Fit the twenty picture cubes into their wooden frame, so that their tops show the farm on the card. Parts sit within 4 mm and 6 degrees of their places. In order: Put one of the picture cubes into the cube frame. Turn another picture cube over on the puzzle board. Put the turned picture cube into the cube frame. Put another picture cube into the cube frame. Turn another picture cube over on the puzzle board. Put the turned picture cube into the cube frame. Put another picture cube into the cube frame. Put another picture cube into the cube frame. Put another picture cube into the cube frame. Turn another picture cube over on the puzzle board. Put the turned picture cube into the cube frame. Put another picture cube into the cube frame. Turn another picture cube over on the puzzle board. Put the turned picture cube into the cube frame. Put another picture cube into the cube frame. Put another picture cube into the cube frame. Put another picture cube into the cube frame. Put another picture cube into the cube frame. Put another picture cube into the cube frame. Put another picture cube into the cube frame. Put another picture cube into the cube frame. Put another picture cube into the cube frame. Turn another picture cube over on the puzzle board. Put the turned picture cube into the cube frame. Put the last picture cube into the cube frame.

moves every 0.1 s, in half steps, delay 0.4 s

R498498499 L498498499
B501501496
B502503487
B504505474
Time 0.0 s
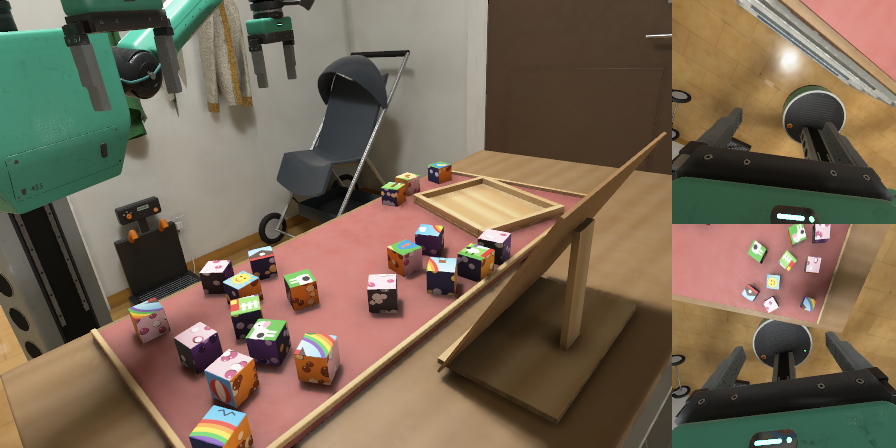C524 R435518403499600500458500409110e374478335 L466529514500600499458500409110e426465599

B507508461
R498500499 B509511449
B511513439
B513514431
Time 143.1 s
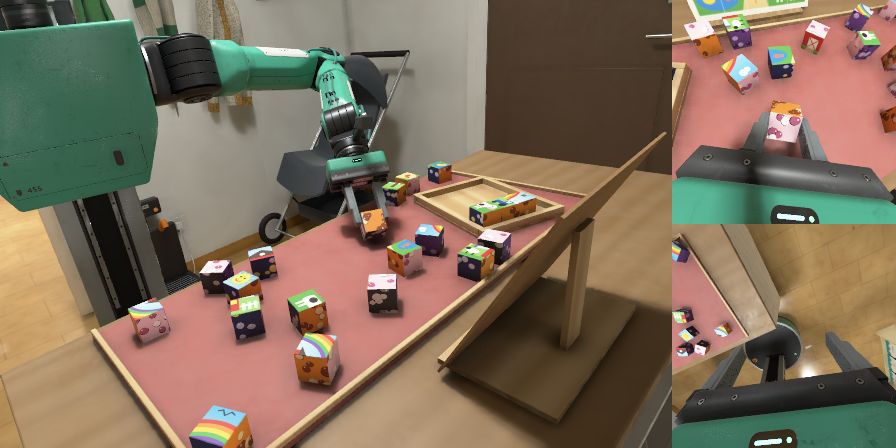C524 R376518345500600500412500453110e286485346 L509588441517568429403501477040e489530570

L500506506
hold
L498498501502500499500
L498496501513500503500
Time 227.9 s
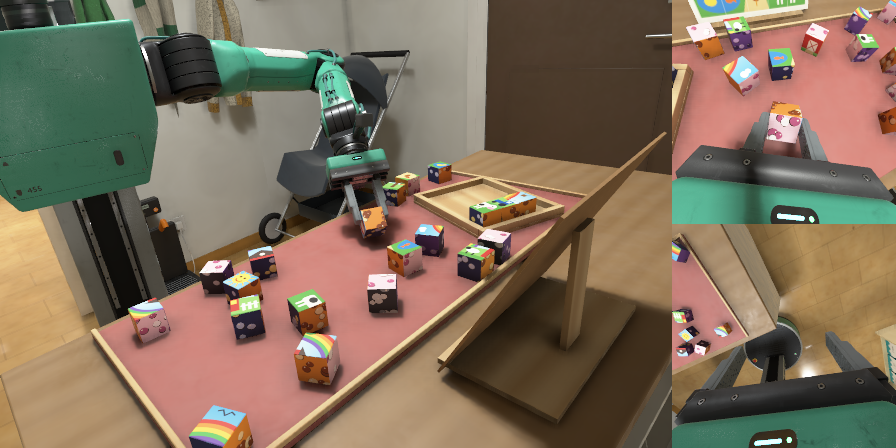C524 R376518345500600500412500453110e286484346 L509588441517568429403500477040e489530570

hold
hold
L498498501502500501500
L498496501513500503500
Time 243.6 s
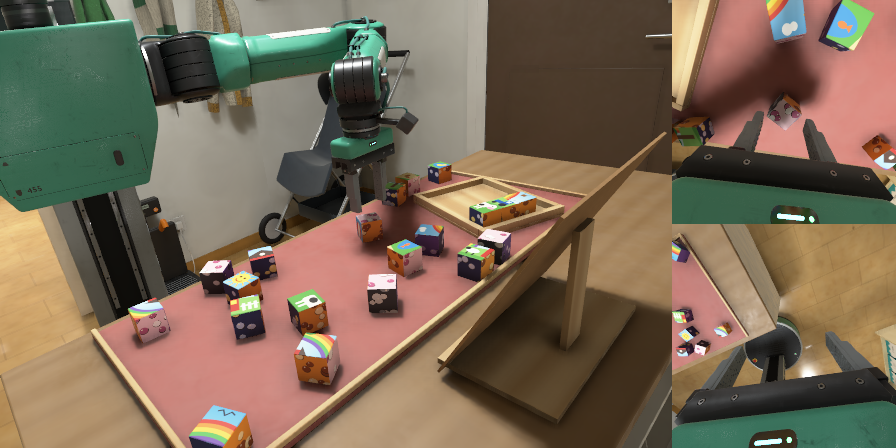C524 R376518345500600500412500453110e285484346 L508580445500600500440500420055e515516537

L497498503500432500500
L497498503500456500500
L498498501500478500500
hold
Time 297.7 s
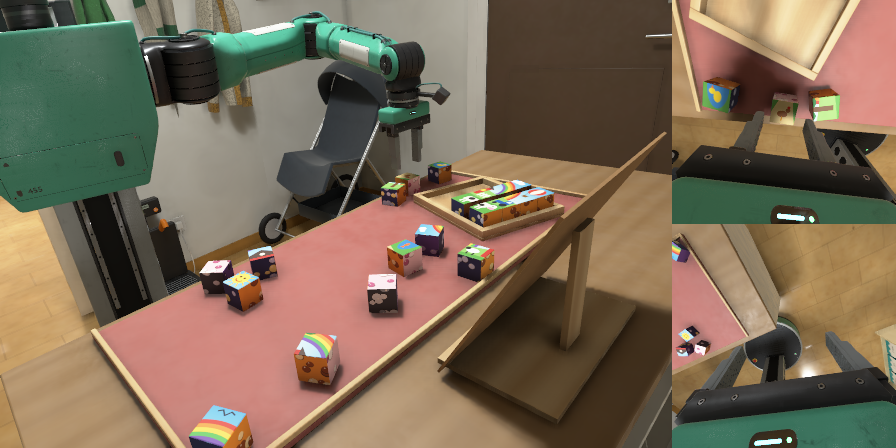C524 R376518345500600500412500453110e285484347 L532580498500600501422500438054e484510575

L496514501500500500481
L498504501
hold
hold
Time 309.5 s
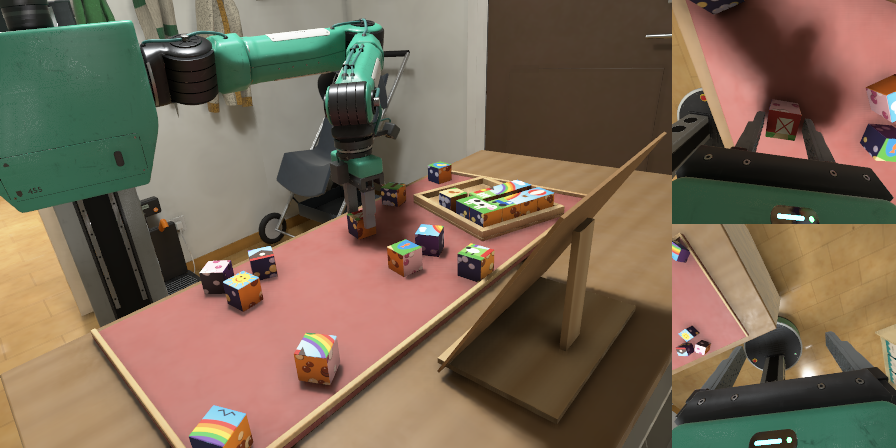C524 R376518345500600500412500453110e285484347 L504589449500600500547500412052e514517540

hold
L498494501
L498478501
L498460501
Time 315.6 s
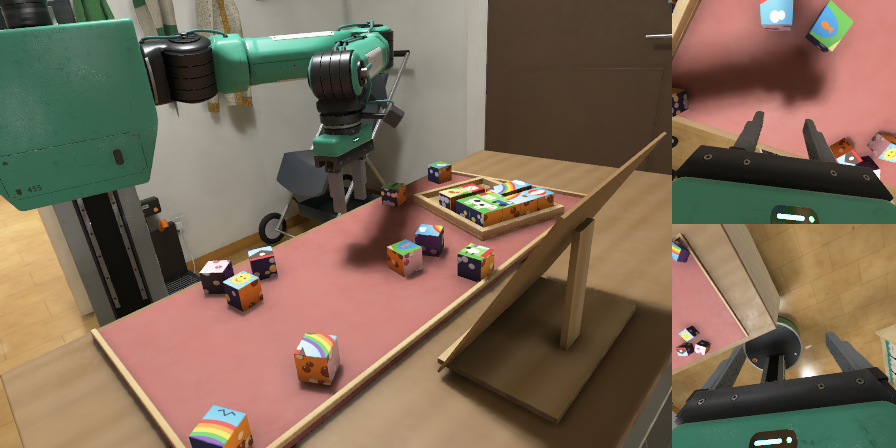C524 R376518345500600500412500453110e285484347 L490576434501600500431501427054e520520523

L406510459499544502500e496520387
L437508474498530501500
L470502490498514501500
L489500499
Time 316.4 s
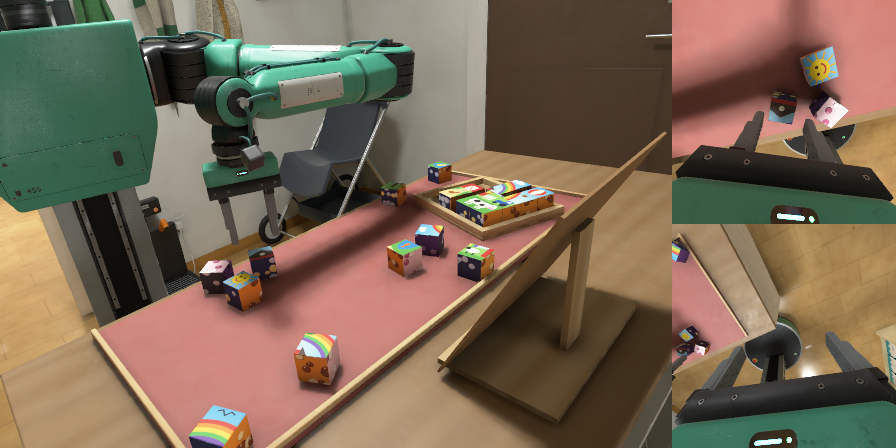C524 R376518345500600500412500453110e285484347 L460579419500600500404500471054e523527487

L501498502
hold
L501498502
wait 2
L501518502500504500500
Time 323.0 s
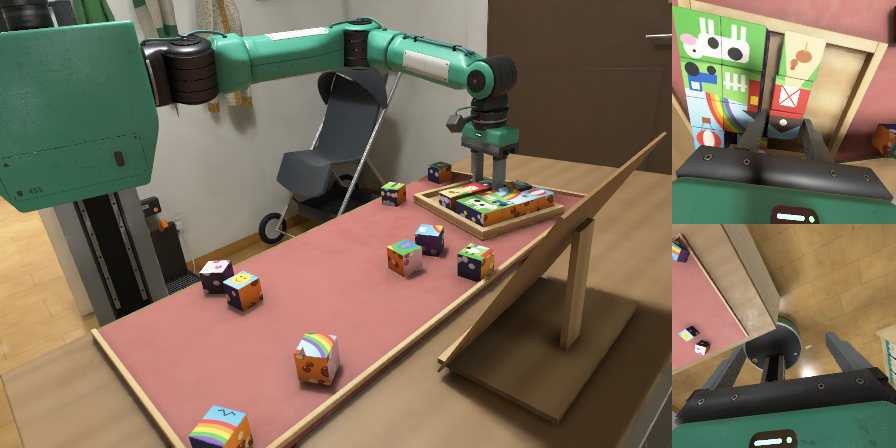C524 R376518346500600500412500453110e285484347 L569587470500600500460500592046e512516542

hold
L499496502
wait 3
L497470503
L494446502
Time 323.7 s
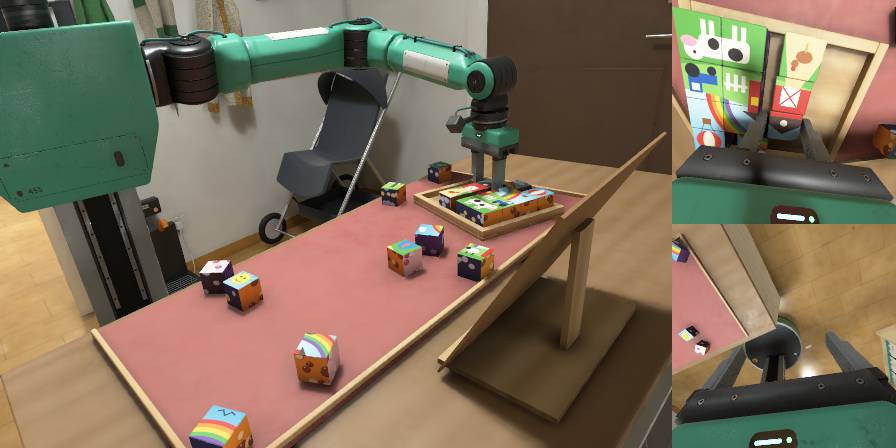C524 R376518345500600500412500453110e285484347 L569587470500600500460500592046e512516542

L484448488500496500500
L468466465500494500508
L446480430500490500500
L426484402500484500500
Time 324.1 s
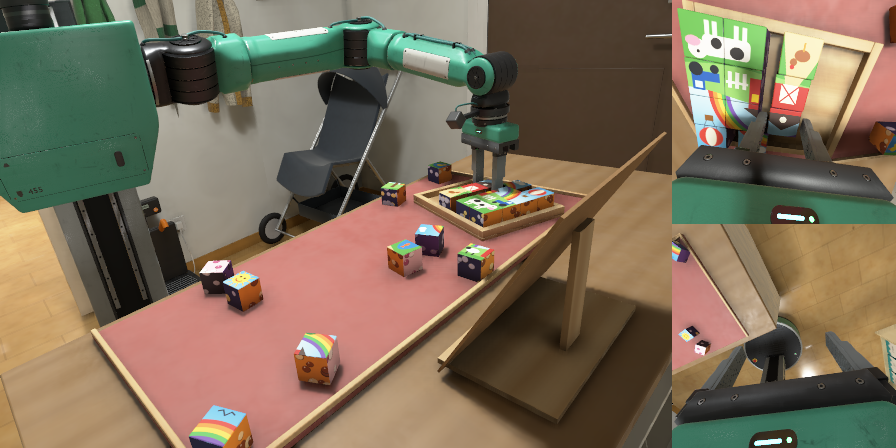C524 R376518345500600500412500453110e285484347 L569581470500600500460500592046e512515543

L413486387500482500500
L411486387499482498500
L412490389500482500500e529512424
L412494389500482500500e528512413
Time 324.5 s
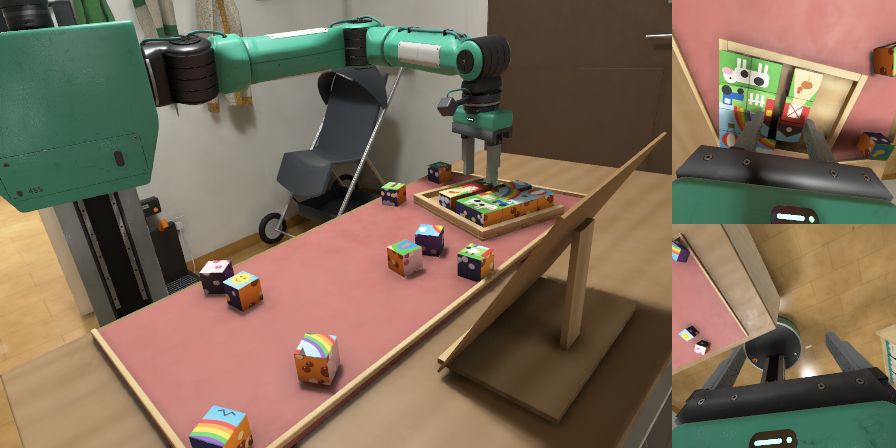C524 R376518345500600500412500453110e285484347 L557577454500600500452500588054e514517538

L413496387500482500500e525514408
L411498387498482501500e521514397
L411498387498482501500
L412498389499482498500
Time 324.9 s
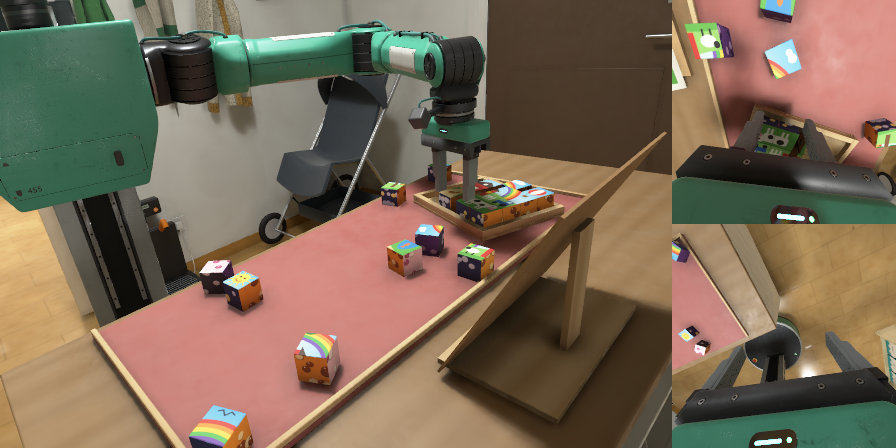C524 R376518346500600500412500453110e285484347 L539576431500600501441500581054e520519523

L412498389499482498500
L413496387498480501500e498510378
L414498389498480501500
L414496389498482501500
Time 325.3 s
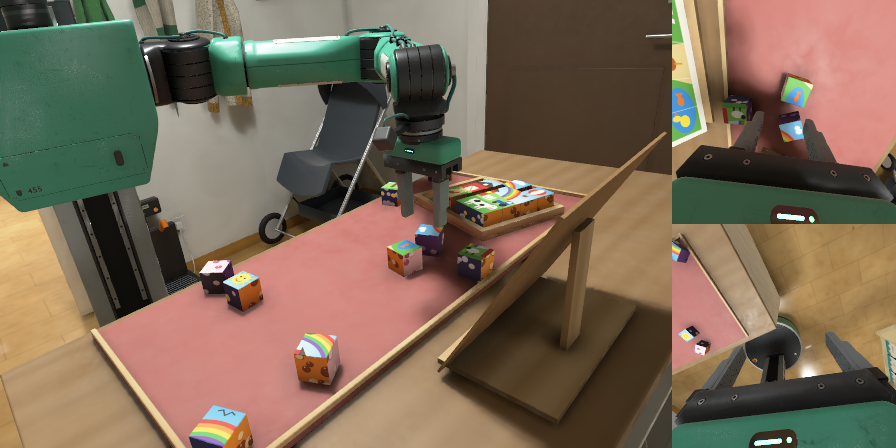C524 R376518345500600500412500453110e285484347 L524576410500600501432500573054e523523502

L412498389500482500500
L412498389499482498500e463506373
L412498389498482499500e455500375
L414498389498482499500
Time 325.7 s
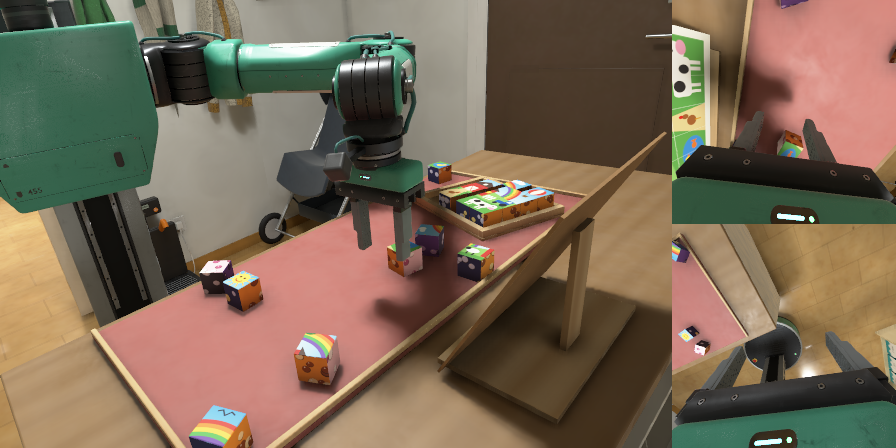C524 R376518345500600500412500453110e285484347 L506576386500600500422500563054e522525477

L414502389498482501500
L414506389498482501500
L414508389498482499500
L417510394498484499500e408502392
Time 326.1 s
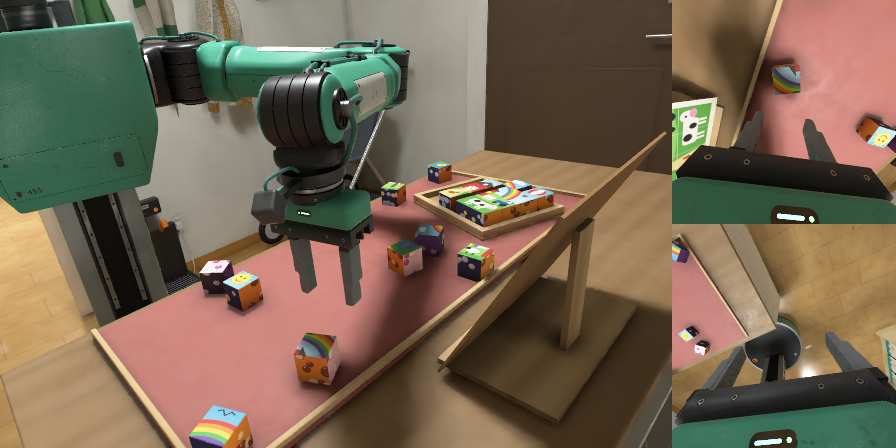C524 R376518345500600500412500453110e285484347 L488576362500600501415500552054e513525451

L434508419498488501500e424496419
L459504449498490501500
L483502478
hold
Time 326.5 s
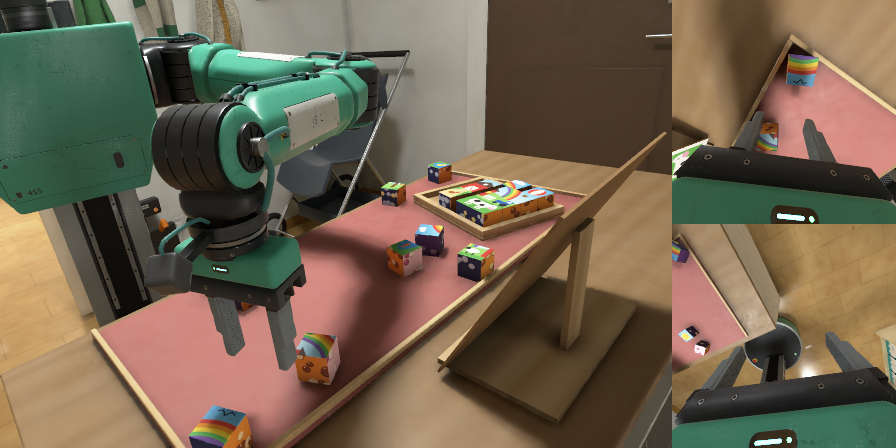C524 R376518345500600500412500453110e285484347 L470578338500600501409500541054e496527427

hold
hold
hold
hold
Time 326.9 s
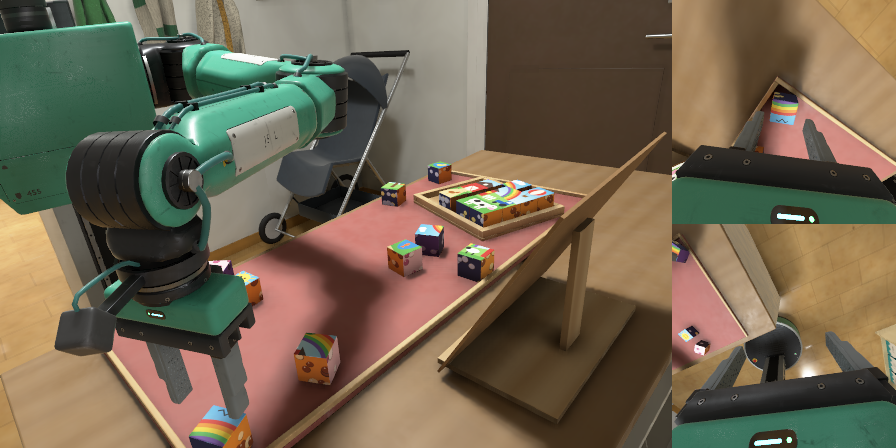C524 R376518345500600500412500453110e285484347 L465579331500600501407500536054e489526420

L503498503
hold
L503498503
hold
hold
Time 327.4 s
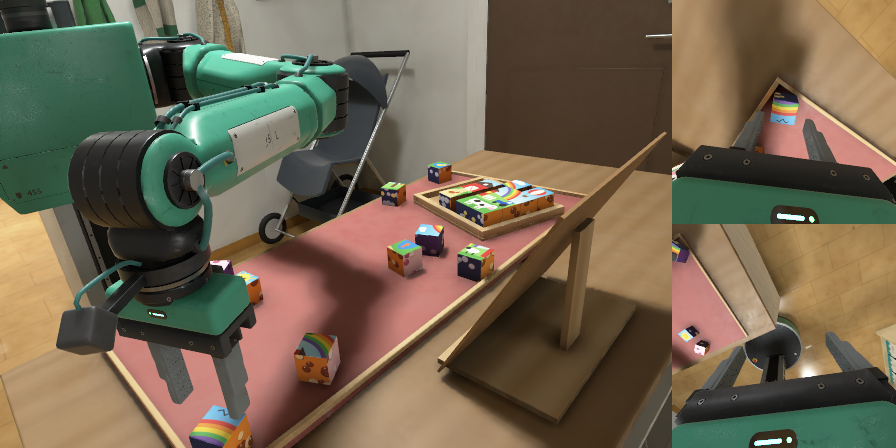C524 R376518345500600500412500453110e285484347 L465579331500600500407500537054e490526421

hold
L499518502
L498536501
L498544501
L499538502
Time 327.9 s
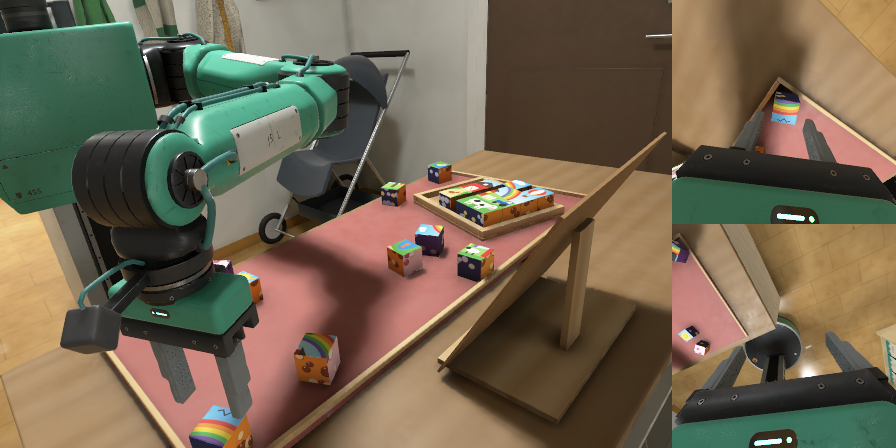C524 R376518345500600500412500453110e285484347 L465579331500600500407500537054e490526421

L499528502
L501516502500500500481
hold
L501500504
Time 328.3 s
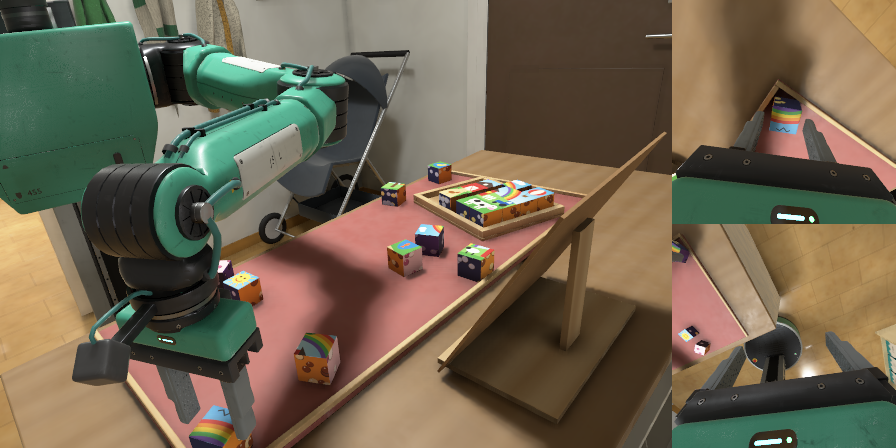C524 R376518345500600500412500453110e285484347 L465587331500600500407500537054e489530421

hold
L501496504
L501480502
L501458502
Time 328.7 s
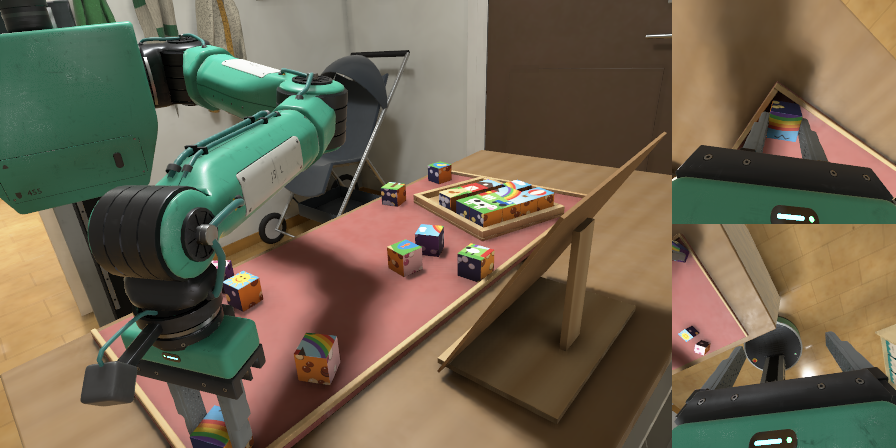C524 R376518345500600500412500453110e285484347 L465589331500600501407500537039e488532421

L499440502
L502434506
L512446520500502500500e516470512
L530464540500504500500
L554478570500510500500
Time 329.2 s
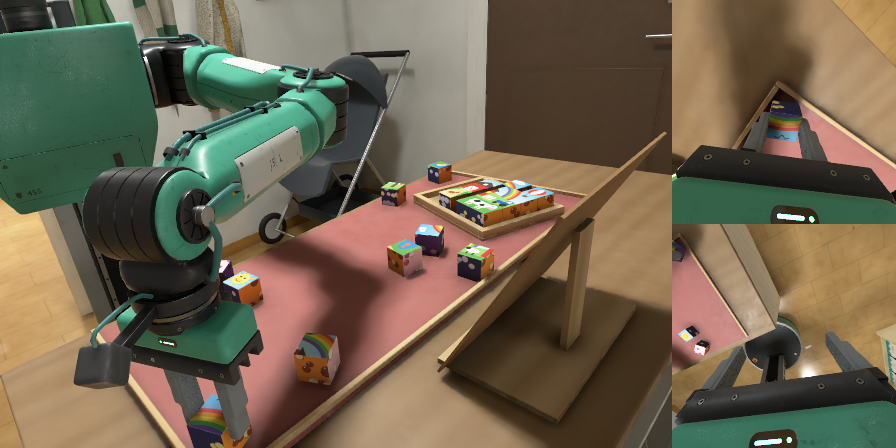C524 R376518345500600500412500453110e285484347 L465582331500600500407500537039e489529421

L574488598500514500500
L586490611500516500500
L589490614501518502500e575496608
L587492613502518501500
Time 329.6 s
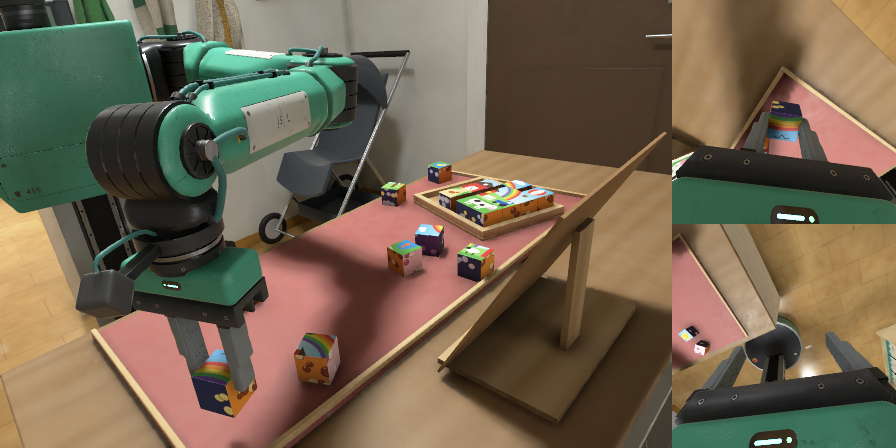C524 R375518345500600500412500453110e285484347 L471574338500600500408500540039e497524428

L587494613502518501500
L585496612502516501500
L585498614502516499500
L585498614502518499500e530494618
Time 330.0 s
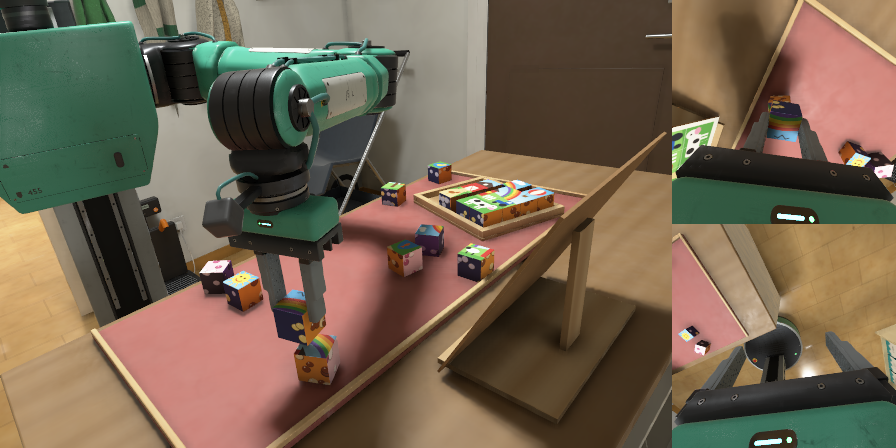C524 R376518345500600500412500453110e285485347 L489572362500600499414501551039e513524451

L585498612502518499500e523486614
L584498610500516500500
L585500612500516500500
L586496611502518501500
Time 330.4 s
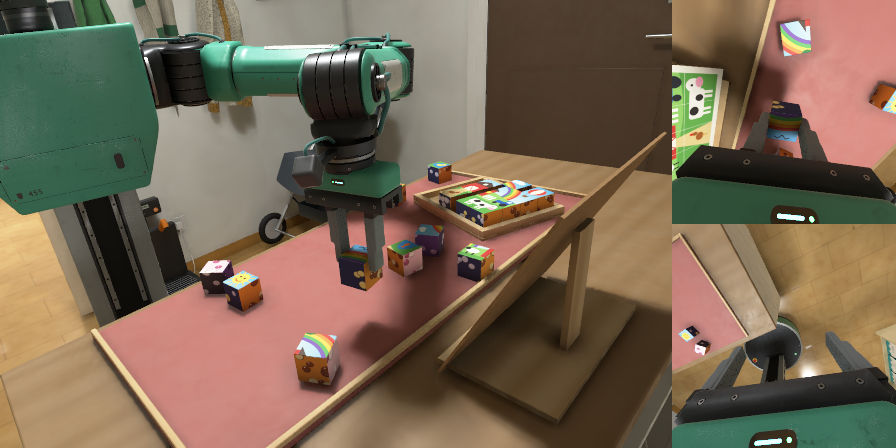C524 R376518345500600500412500453110e285484347 L509572388500600500422500563039e522524476

L584496610502518501500
L584498610500516500500
L582498610500516500500
L585496612502516499500
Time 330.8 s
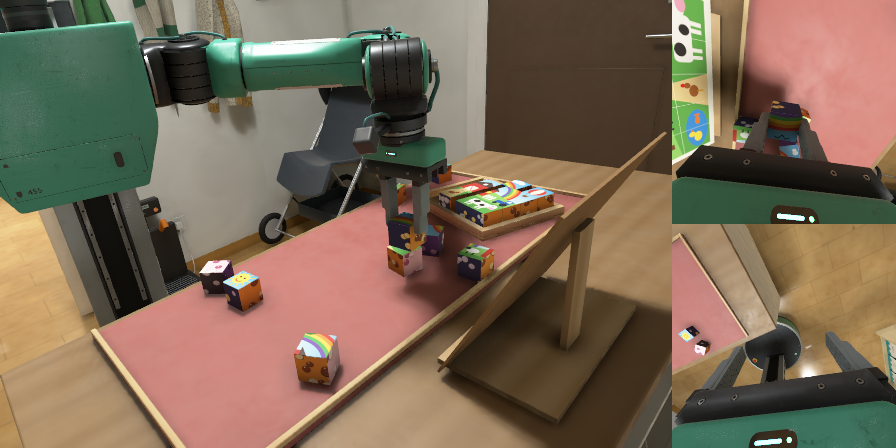C524 R376518346500600500412500453110e285484347 L527572411500600500431500572039e524522501

L584496610502516499500
L584498610500516500500
L582500610500518500500
L582502610502518499500
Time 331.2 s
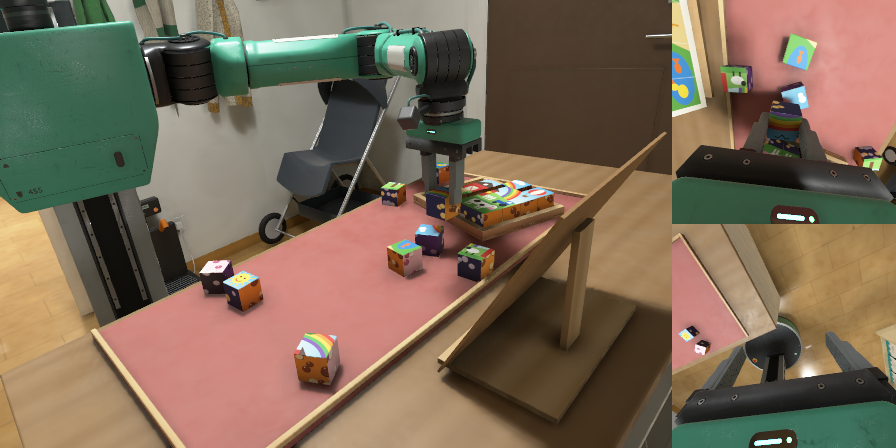C524 R376518346500600500412500453110e285484347 L544572434500600500439500580039e520520521

L584504610501518498500
L583504608499516498500
L579506605500516500500
L560504583500512500500
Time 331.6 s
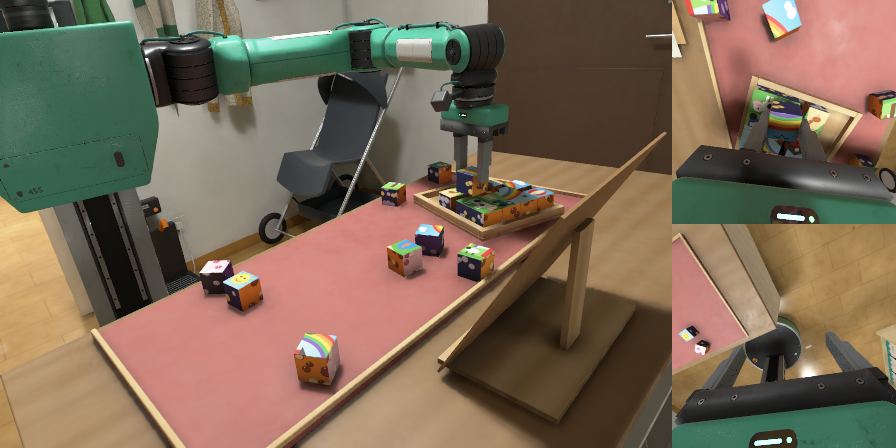C524 R376518346500600500412500453110e285484347 L562573457499600500450500587039e515517536

L540502553502508499500
L518498526501504498500
hold
hold
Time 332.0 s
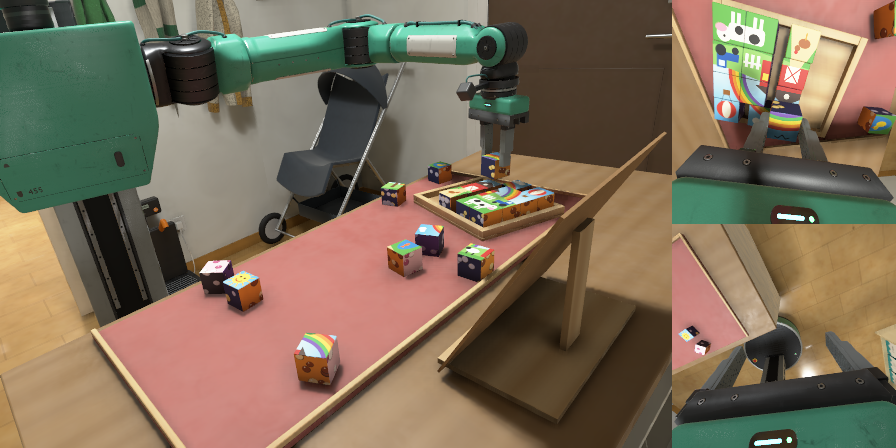C524 R376518346500600500412500453110e285484347 L576574475499600499458500591039e512515542

hold
hold
hold
L496496499
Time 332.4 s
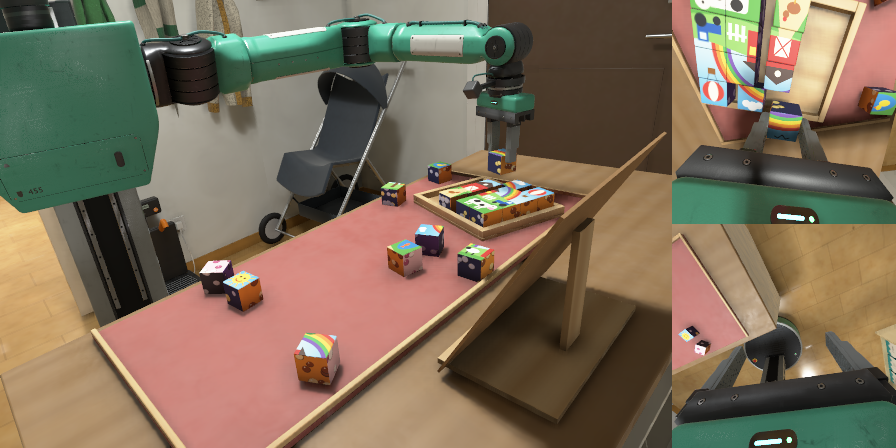C524 R376518345500600500412500453110e285484347 L579574479500600500460500592039e512515543

L495496497
hold
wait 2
L496516501
L494532502
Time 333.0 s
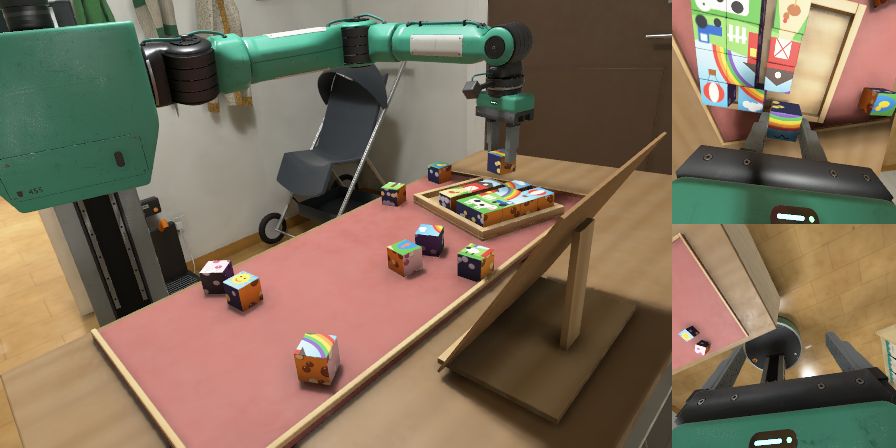C524 R376518345500600500412500453110e285484347 L578574478500600500460500592039e512515543

L489536499
L484528496
L487518497
L492512500
L496516501
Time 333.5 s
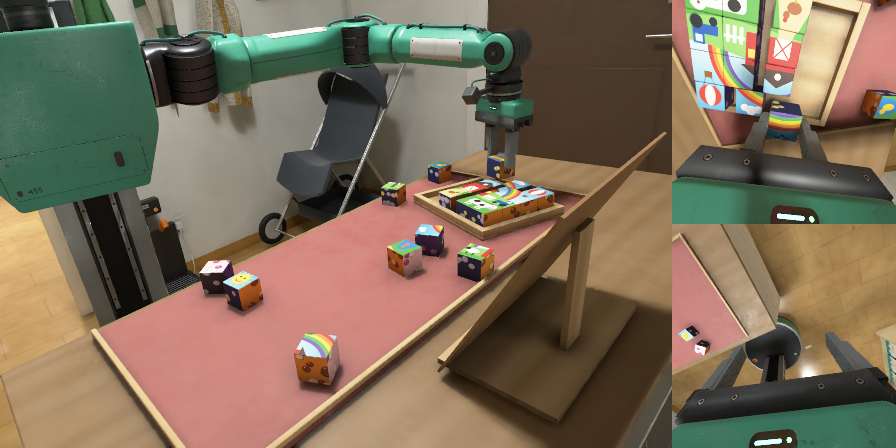C524 R376518345500600500412500453110e285484347 L578580478500600500460500592039e512515543

L498520499
L500516492
L503508487
L504502484
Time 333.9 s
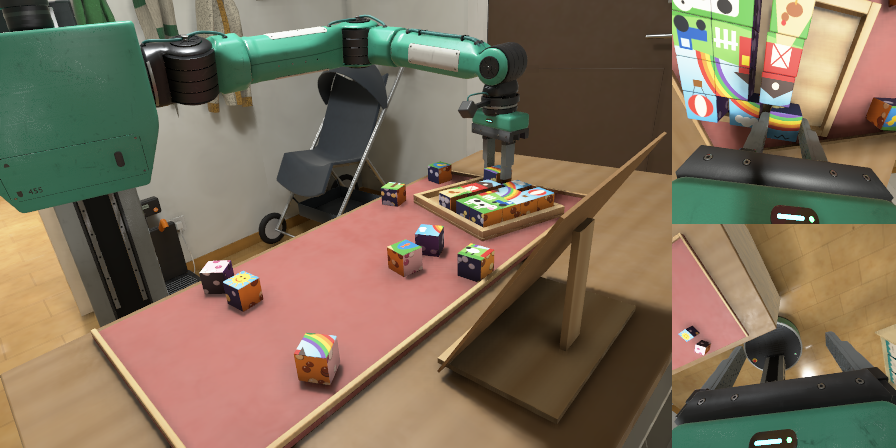C524 R376518346500600500412500453110e285484347 L576584478501600500460500592039e512515543

L504498484
L501498489
L498500494
hold
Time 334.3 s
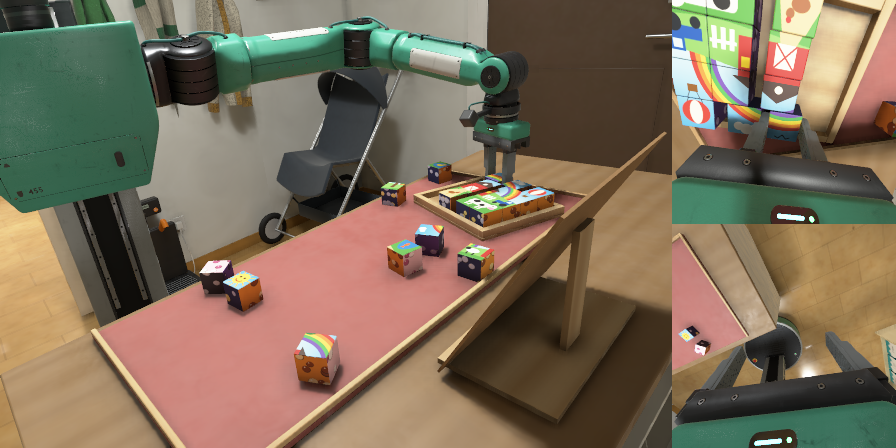C524 R376518345500600500412500453110e285484347 L577587476501600500460500592039e513516541

hold
hold
L498498501500500500500
hold
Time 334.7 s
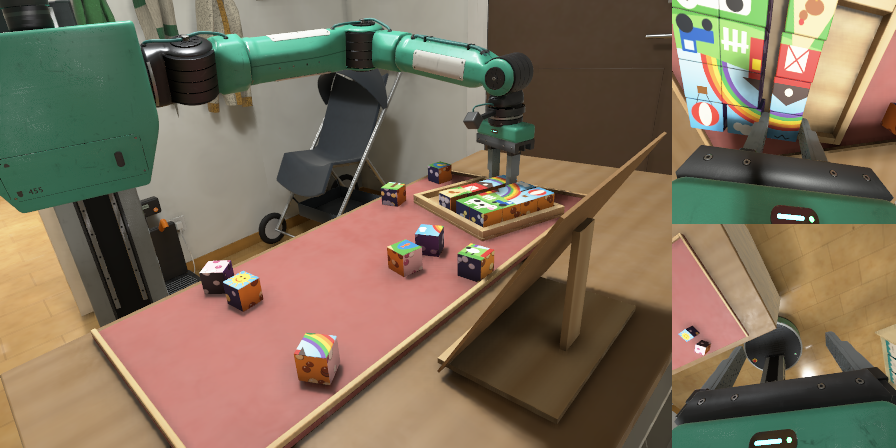C524 R376518345500600500412500453110e285484347 L578587474501600501460500592039e514517539

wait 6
L498496501500500500510
L498498501500500500507
hold
L496482501
L495456504
L486446494498492501500
L473456478498480501508
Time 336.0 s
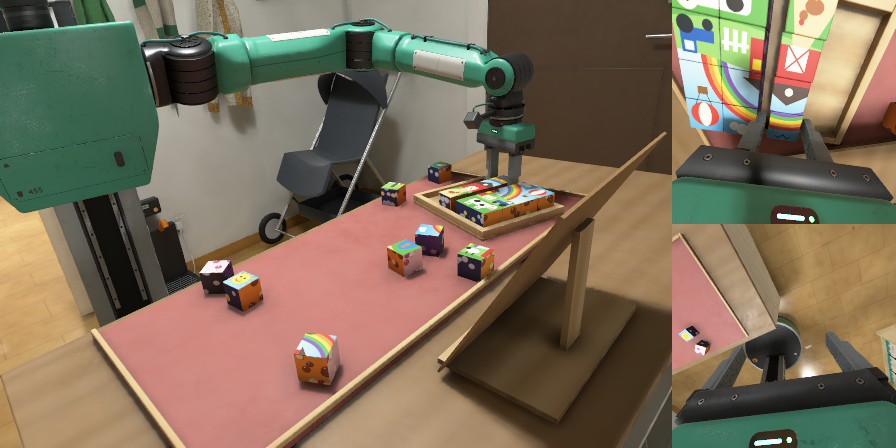C524 R376518345500600500412500453110e285484347 L578587474501600501460500592046e514517539

L449470450500460500500
L424476421500436500500
L405484402499422498500
L400490399499418498500
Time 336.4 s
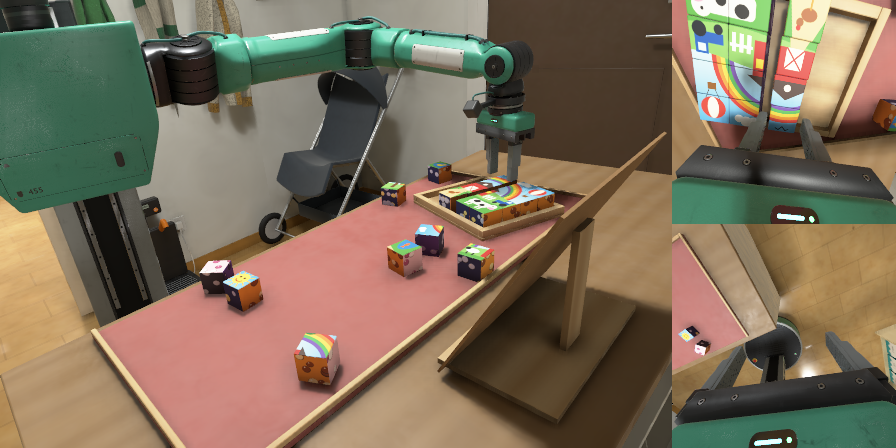C524 R376518346500600500412500453110e285484347 L576580473500600500457500590046e513516541

L400496399500416500500
L402498400498416501500
L402498400498418501500
L400498401500418500500e523518425
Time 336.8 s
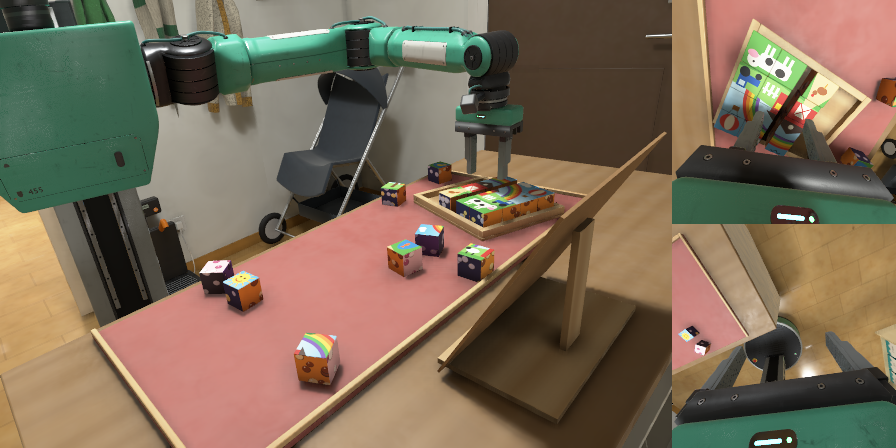C524 R376518345500600500412500453110e285484347 L558576453501600500417501555054e515518536

L400502401499416498500
L400508401499416498500
L415512417498430501500
L440510440498450501500
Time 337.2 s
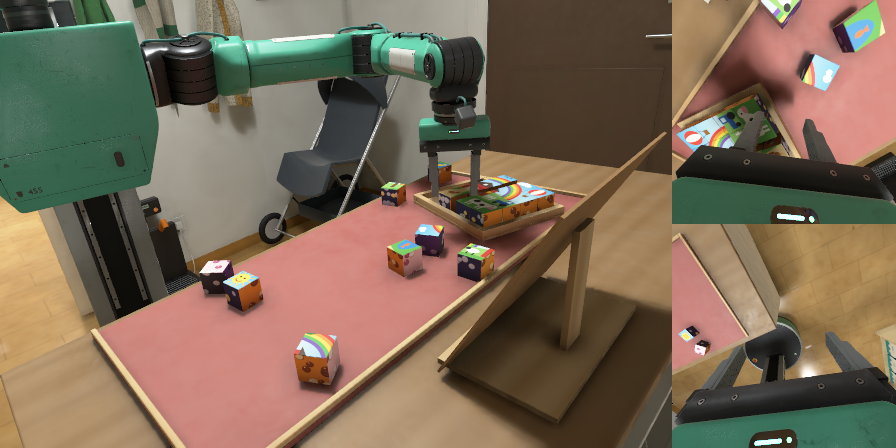C524 R376518345500600500412500453110e285484347 L538576432500600500400500499054e520522523

L467506470498470501500
L485502490
hold
hold
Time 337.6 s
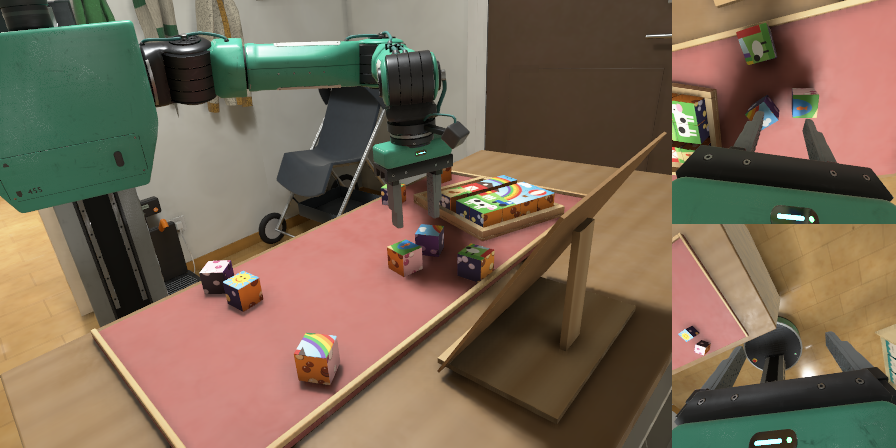C524 R376518345500600500412500453110e285484347 L522578415500600501413501451054e523526507

hold
hold
hold
L501496502
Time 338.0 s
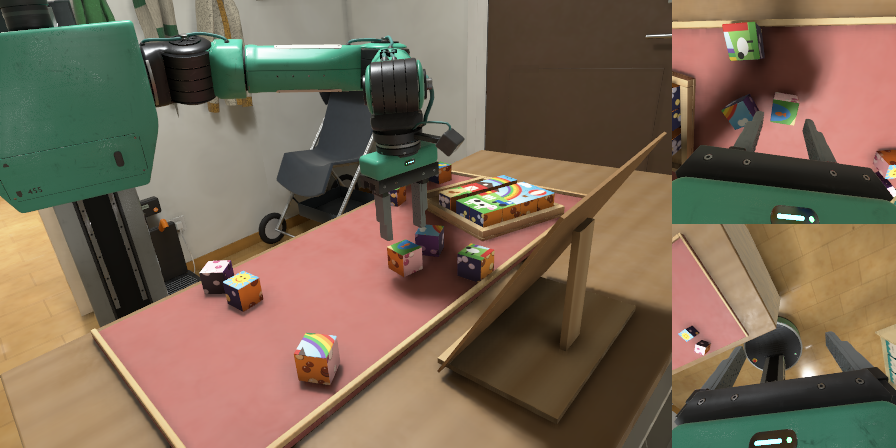C524 R376518345500600500412500453110e285484347 L520579413500600500415500447054e523527506

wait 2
L498502501
L496516501500498500500
L495534504500496500500
L497542503
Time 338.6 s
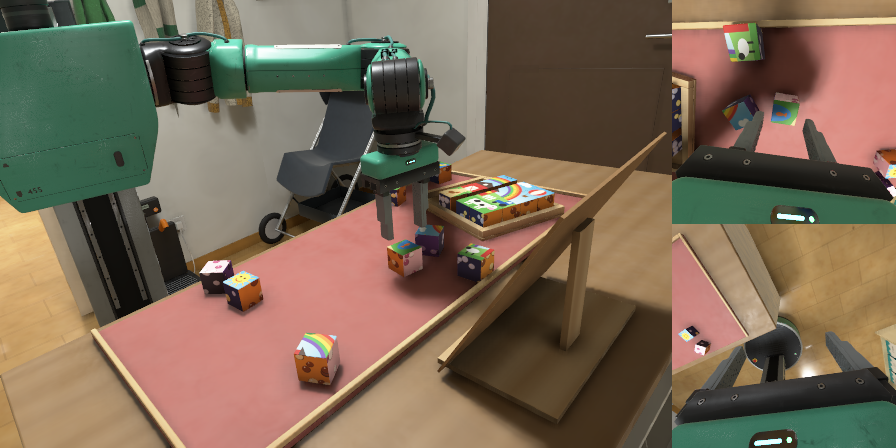C524 R376518345500600500412500453110e285484347 L520579413500600500415500447054e523527506

L498538501e500504494
L498526501
L498514501500500500481
hold
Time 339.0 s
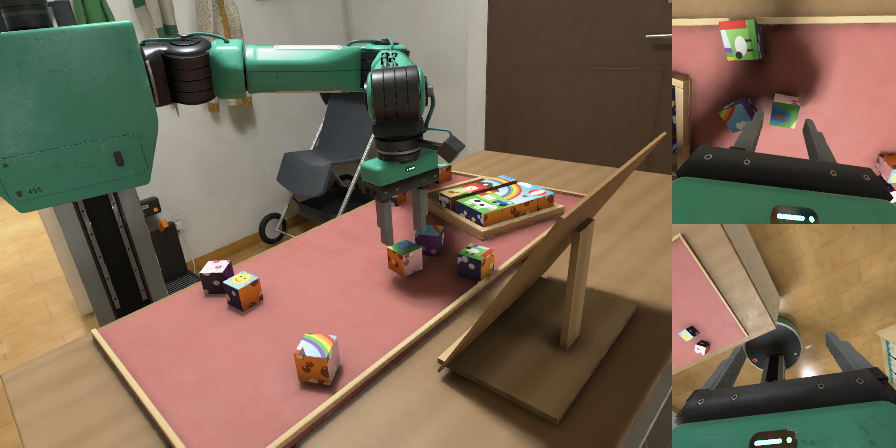C524 R376518345500600500412500453110e285484347 L520585413500600500416500445054e523528506

hold
hold
L499496502
L499480502
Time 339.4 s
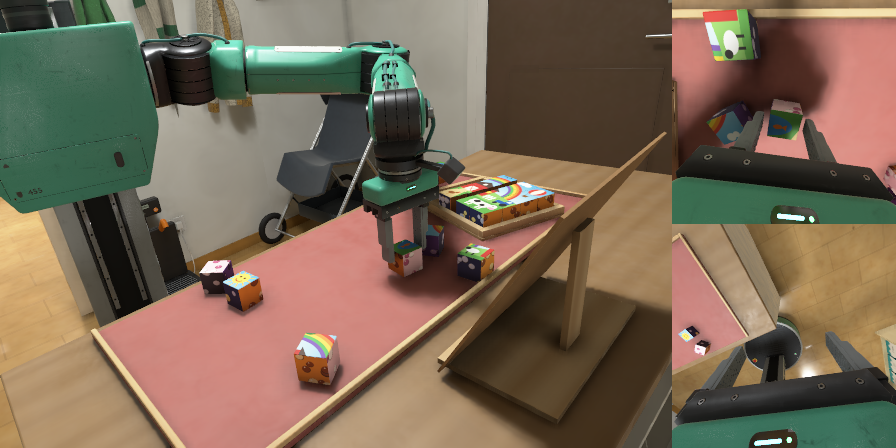C524 R376518345500600500412500453110e285484347 L520589413500600500416500445039e523529505

L498458501
L498440501
L499434504499498498500
L505444519499488498500
L515460541500474500500
